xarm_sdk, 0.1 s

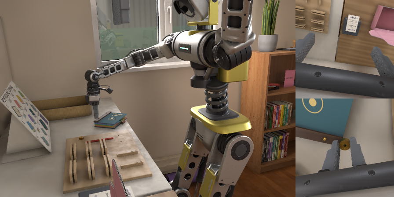R 452 -371 70, 0 0 -100, 11 99 0, 21. L 391 266 527, 0 0 -100, 0 100 0, 110. Base. Camera 494 909 504, -24 -93 -27, -97 26 -4
right.set_servo_cartesian([452.5, -371.5, 70.2, 179.8, -0.1, 173.7])
right.set_gripper_position(159)
left.set_servo_cartesian([391.1, 265.8, 526.5, -180.0, 0.0, 180.0])
left.set_gripper_position(850)
base.move(0.0, 0.0, 0.0)

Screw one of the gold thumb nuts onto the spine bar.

right.set_servo_cartesian([435.3, -424.3, 71.2, 179.8, -0.1, 170.7])
right.set_gripper_position(0)
left.set_servo_cartesian([391.1, 265.7, 526.6, -180.0, 0.0, 180.0])
